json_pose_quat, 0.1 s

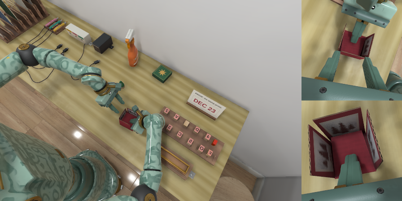R 491 -119 900, -15 60 -78, 97 23 0, 0. L 482 -49 1006, 9 -47 -88, -95 -31 6, 45. Base. Camera 337 -372 1734, 34 28 -90, 66 -75 1
{"right": {"position": [0.491, -0.119, 0.900], "rotation": [0.259, -0.585, -0.742, -0.202], "gripper": 0.000}, "left": {"position": [0.482, -0.049, 1.006], "rotation": [0.168, 0.789, -0.564, 0.178], "gripper": 0.045}, "base": [0.000, 0.000, 0.000]}

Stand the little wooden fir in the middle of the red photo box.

{"right": {"position": [0.490, -0.118, 0.897], "rotation": [0.259, -0.585, -0.742, -0.201]}, "left": {"position": [0.520, -0.004, 1.009], "rotation": [0.142, 0.813, -0.537, 0.173], "gripper": 0.046}}
